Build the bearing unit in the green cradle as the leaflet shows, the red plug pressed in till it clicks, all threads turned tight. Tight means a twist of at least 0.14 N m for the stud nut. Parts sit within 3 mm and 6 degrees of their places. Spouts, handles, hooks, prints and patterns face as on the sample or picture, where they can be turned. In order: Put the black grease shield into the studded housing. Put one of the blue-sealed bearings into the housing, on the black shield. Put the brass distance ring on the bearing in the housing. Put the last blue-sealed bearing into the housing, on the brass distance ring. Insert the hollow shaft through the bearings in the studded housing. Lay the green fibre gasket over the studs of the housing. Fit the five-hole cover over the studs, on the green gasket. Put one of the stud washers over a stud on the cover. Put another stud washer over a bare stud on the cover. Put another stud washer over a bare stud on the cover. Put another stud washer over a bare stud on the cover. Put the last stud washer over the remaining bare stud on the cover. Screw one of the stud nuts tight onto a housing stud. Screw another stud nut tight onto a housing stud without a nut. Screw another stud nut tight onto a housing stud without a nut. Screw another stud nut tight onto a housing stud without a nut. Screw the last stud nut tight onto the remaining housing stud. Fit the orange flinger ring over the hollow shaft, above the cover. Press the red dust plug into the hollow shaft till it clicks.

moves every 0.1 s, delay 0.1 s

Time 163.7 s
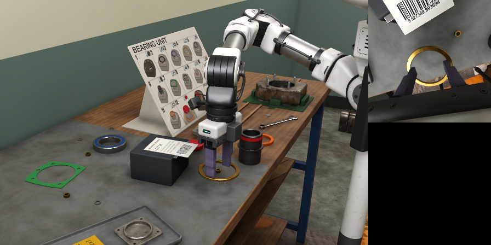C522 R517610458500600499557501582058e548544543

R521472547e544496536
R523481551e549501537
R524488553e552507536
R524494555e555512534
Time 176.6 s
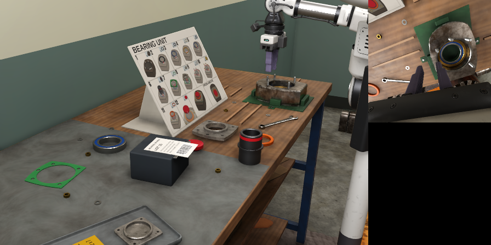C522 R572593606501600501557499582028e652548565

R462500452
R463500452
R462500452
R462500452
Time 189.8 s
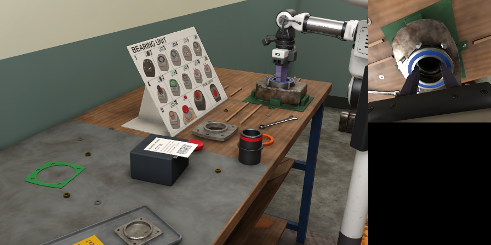C522 R588609621500600500557500582043e658559565

R500512500
R500514500
R500517500
R500518500
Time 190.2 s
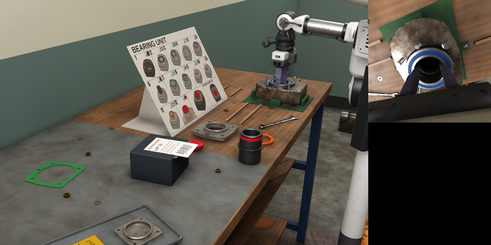C522 R588611621500600500557500582043e658559565

R500517500
R500516500
R500514501
hold
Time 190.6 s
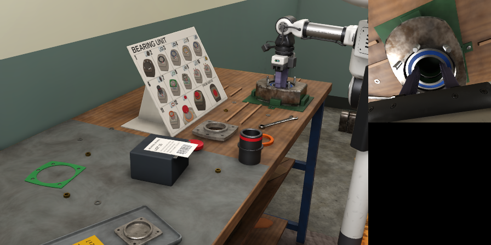C522 R588614621500600500557500582043e658561565

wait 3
R500505500
R500500500500500500490
R500499500500500500490
R500499500500500500490
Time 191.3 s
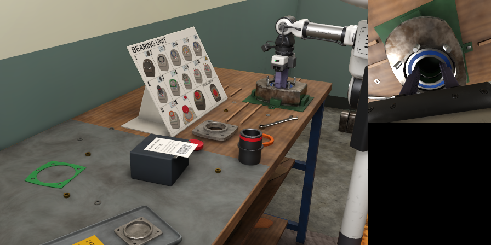C522 R588614621500600500557500582043e658561565

hold
hold
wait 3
R500492500500500500497
R500482500500500500497
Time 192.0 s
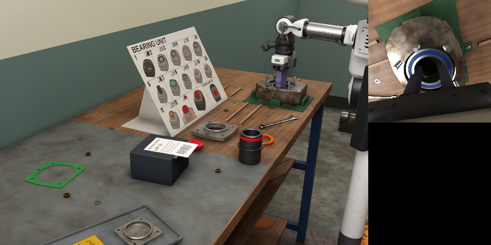C522 R588614621500600500557500582033e658561565

R500470500500500500497
R499464499
R497467492
R493474483500500500540
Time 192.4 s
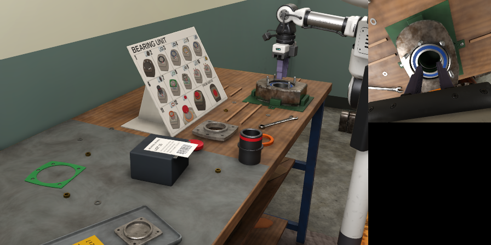C522 R588602621500600500557500582030e657556564

R489485470500500499540
R484492458500500499540
R481498450500500500540
R480499447499500500530
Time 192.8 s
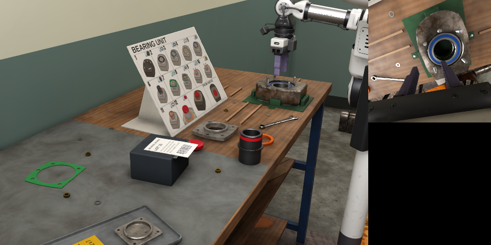C522 R583596608501600500557499582056e659551562

R480501446499500500500
R479501445
R479501445
R479500445e493495502
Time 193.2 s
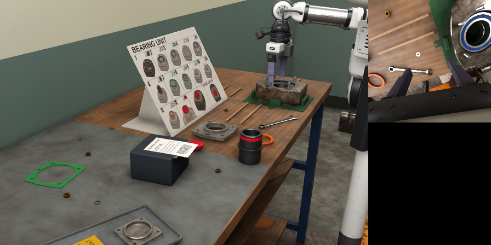C522 R574596586501600501557499582078e660548560

R479500445
R479501445
R479500445
R479500445
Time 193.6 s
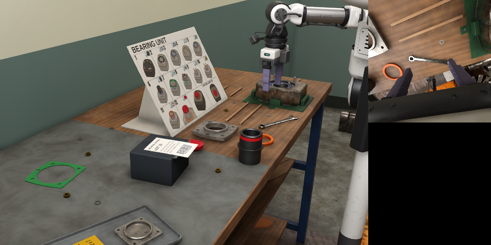C522 R566596564500600501557499582078e657545561

R479500446e473490510
R479501446e466501516
R479501446e461502517
R479501445e455495513
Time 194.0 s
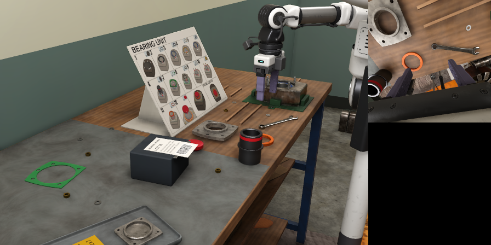C522 R558596542500600501557499582078e646541565

R479500446e449497513
R480500446e444500512
R480500446499500500500e437505511
R480500446e434501505
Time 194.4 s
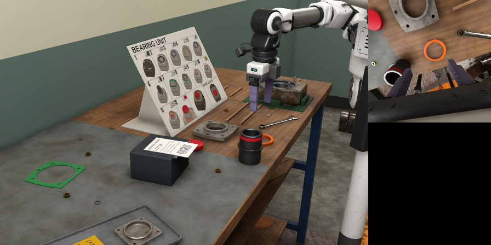C522 R549596520500600500557500582078e627541571

R480503448e430507501
R481506452500500500500e436501495
R486508464e452498492
R491508476
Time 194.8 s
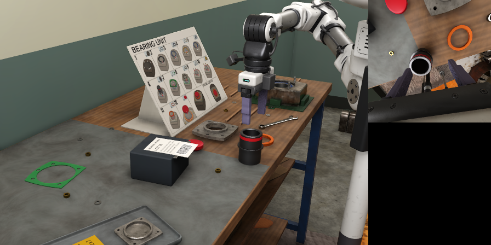C522 R541598500500600500557499582078e600542571

R496506489
hold
hold
hold
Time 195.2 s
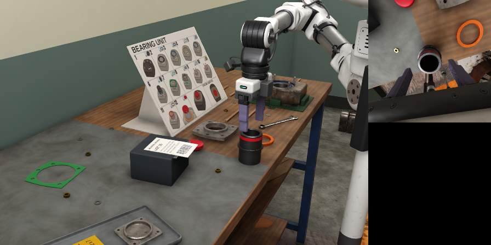C522 R540600496500600500557500582078e592540569

hold
R500507500
R501515499
R501520499
R500520500
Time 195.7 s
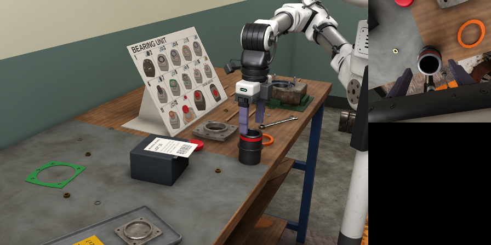C522 R540602495500600500557500582078e592541569

R500519500
R500516500
R500510500
hold
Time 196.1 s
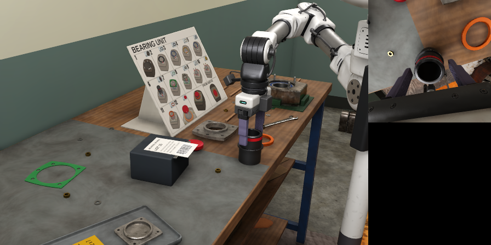C522 R540610495500600500557500582078e590543570

hold
R500499500500500500460
R500500500500500500460
R500500500500500500460
hold
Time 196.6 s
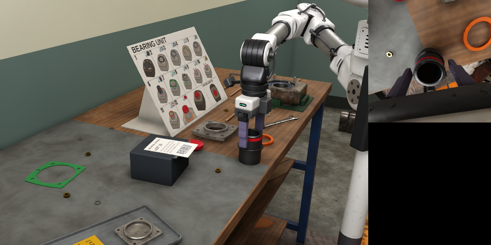C522 R540611495500600500557500582072e590544570

R500500500500500500460
R500500500500500500490
R500500500500500500490
R500500500500500500490
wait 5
R500492500
R501485501
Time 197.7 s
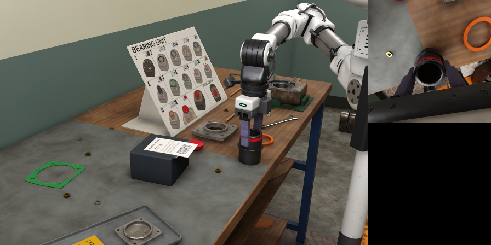C522 R540611495500600500557500582058e590544570

R503477507
R508471514
R515471526e539504509
R521475535e551511511
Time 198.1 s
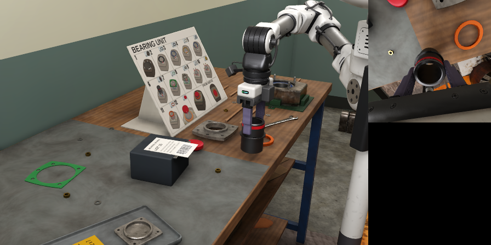C522 R543601501500600500557500582058e599542572

R525481542500499500500
R526483546
R527487547500499500500
R528490548e565513494
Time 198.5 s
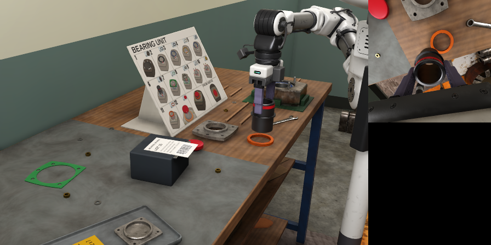C522 R552595516500600500556500583058e617547574

R528494548e565508488
R528496549e563501481
R528498548500499500500e559498477
R528498549e554491472
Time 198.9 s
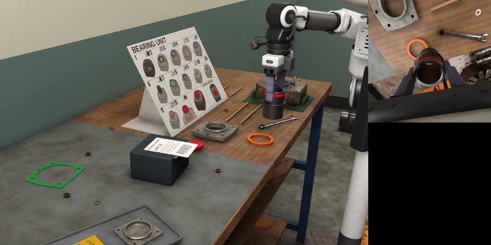C522 R563594536500600500556500583058e643552570

R527498547e544496475
R525498544e534503480
R519498534e524500484
R512498522500499500500e517489485
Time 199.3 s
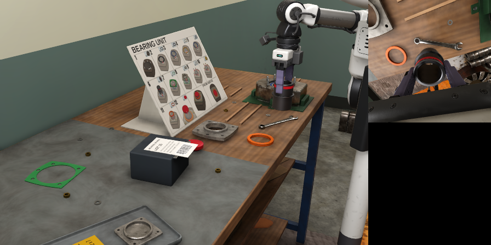C522 R574594554500600500555500583058e661551561

R506497511e509488490
hold
hold
hold
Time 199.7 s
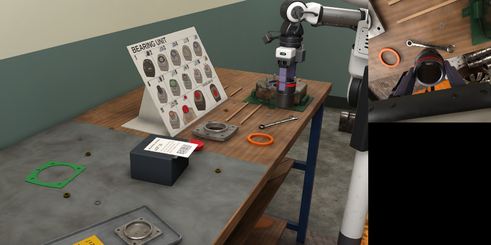C522 R577594558500600500554500584058e666549557

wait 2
B500501501
B502506509
B505515524
B508525541
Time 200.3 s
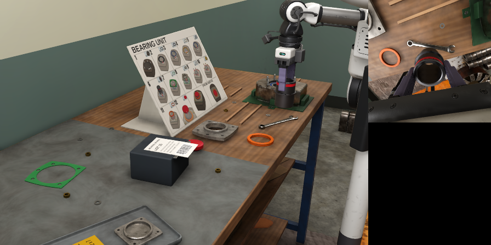C522 R575594558500600500554500584058e664549557

R497498499 B510531551
B510533553
B509529546
B506520533
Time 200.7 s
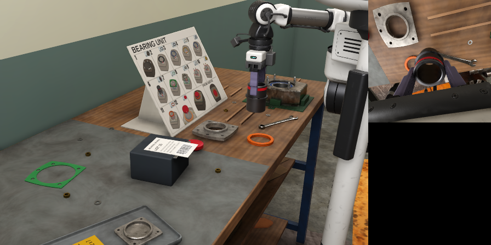C522 R548594546500600500543500590058e637549557

B503509516
hold
hold
hold
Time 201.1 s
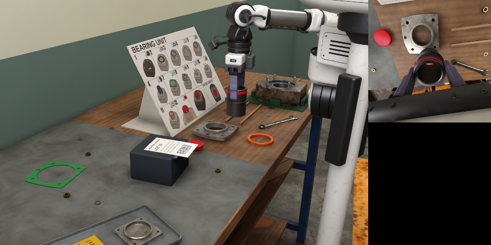C522 R536594539500600500537500593058e624549555

hold
hold
hold
R504494506
R509490513
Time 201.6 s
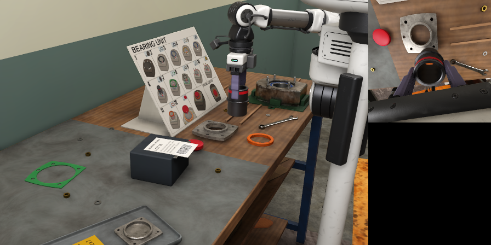C522 R537594539500600500537500593058e624549555

R517484526
R522480535e525489482
R527479543500499500500e526488480
R529480545e523494483
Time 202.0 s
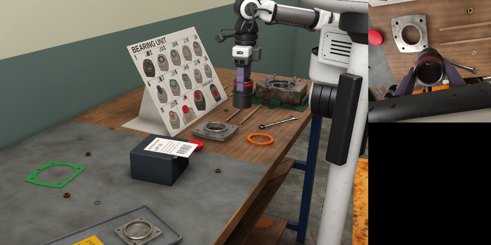C522 R542589548500600499537500593058e630548551

R530484547e520495484
R530487548e517489483
R530489548501499500500e513493487
R530492548e510502493
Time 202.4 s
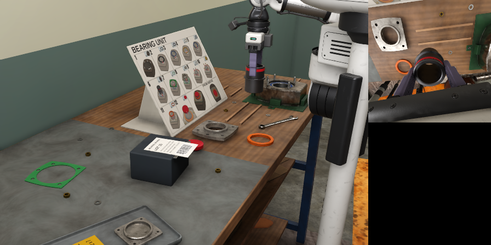C522 R554583567501600499536501593058e639545545

R530495549e506507498
R530497549e504503498
R530497549501499500500e501493496
R530497549e498490497
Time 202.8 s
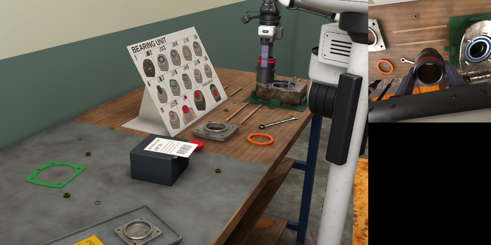C522 R567582587500600499535500594058e641546543

R530497549e495496502
R530498548e492503508
R529499547501499500500e490506511
R527501544e489505511
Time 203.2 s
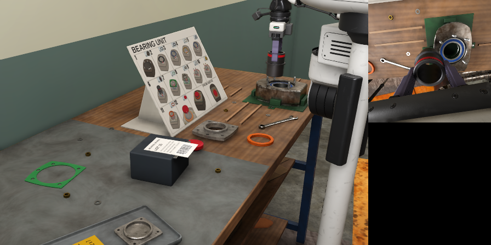C522 R579582606501600500534500594058e640545544

R519504533e491504508
R512506521e494504506
R504503510e497502502
hold
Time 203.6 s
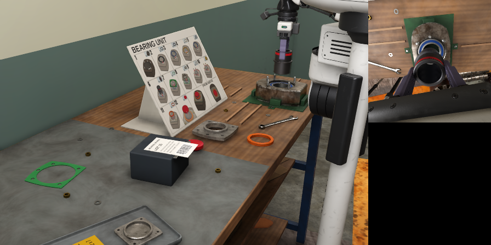C522 R588584620500600500534500594058e637547547

hold
hold
hold
R500500499
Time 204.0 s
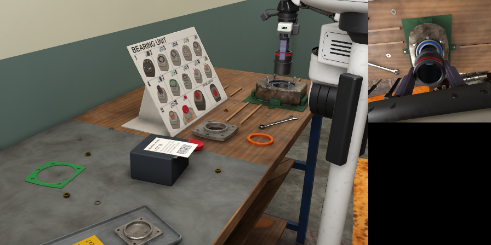C522 R588585621501600501534499594058e636548547

R501503498499500499500
R501508498
R500511499
R500513500
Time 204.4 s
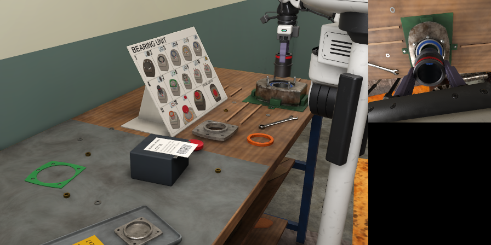C522 R588588620502600500534500594058e636548548

R500513500
R500513499
R500513499
R500510500
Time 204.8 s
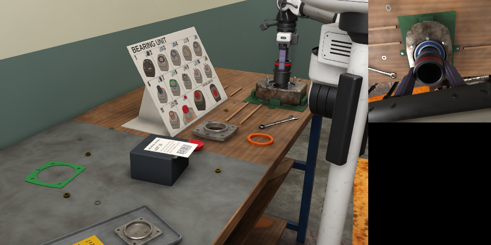C522 R588595620502600500534500594058e638552548

R500507500
R500508499
R500510499
R500515499
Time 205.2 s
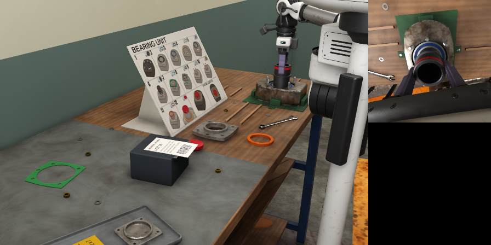C522 R588598620501600500534499594058e639553548

R500519500
R500523500
R500525500
R500524500
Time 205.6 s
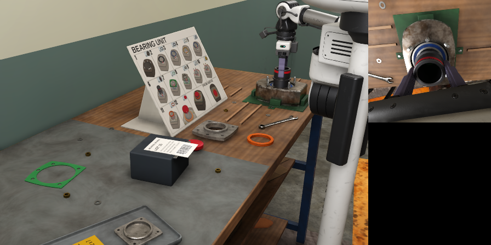C522 R588602620501600501534499594058e639555548

R500522500
R500521500
R500520500
R500517500
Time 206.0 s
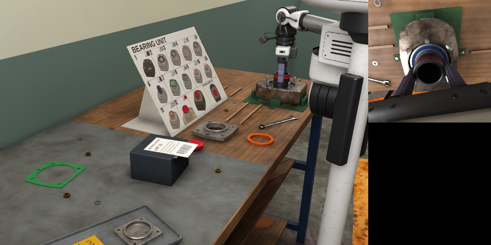C522 R588606620501600501534499594058e640558548

hold
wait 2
R500504500
R500501500499500500511
R500500500
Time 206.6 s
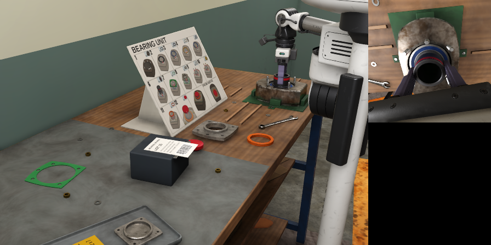C522 R588607621501600500534499594058e640558548

hold
hold
hold
hold
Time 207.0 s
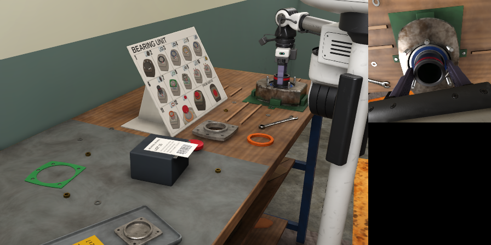C522 R588607621501600500534499594069e640558548

hold
hold
R500491499
R500482499
R498473498
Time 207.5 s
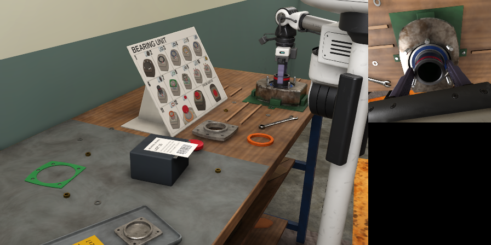C522 R588605620501600500534500594069e640558548

R494471495500500500495
R484475488
R474482478
R464492470
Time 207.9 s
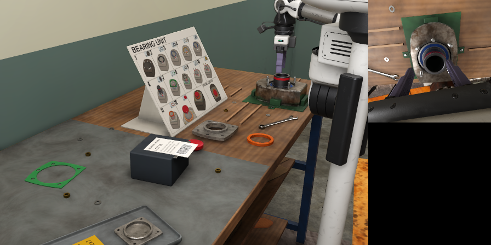C522 R584595617501600500534500594069e639552547

R458497464
R455501462
R454500461
R454500461
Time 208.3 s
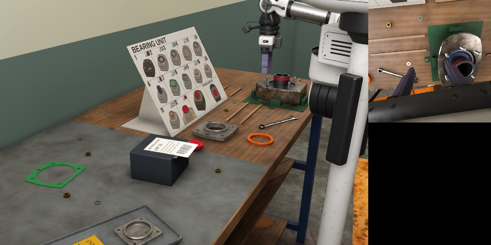C522 R567594603501600500534499594064e637549547

R454500460
R454501461
R454500461
R454500461499499501500
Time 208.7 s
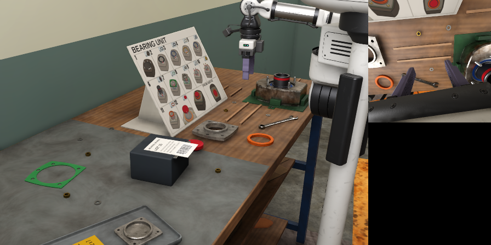C522 R549593587501600501534499594064e631547550

R454500461
R455500461
R454500461
R454500461
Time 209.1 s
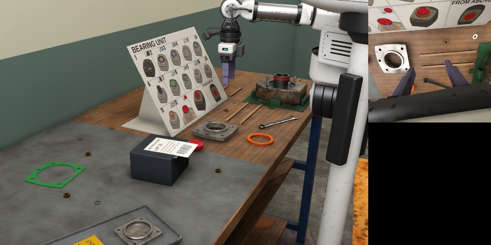C522 R530593572501600500533500594064e620543555

R454500462
R455500462
R454500461e453505512
R454500461e449514513
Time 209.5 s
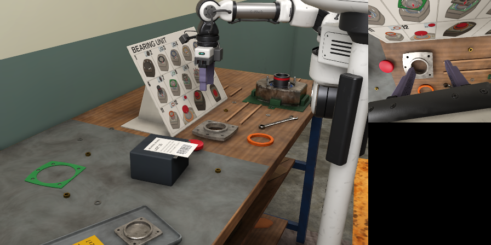C522 R512593556501600500533500594064e604539559

R454500462
R454500462
R454499461
R454500461
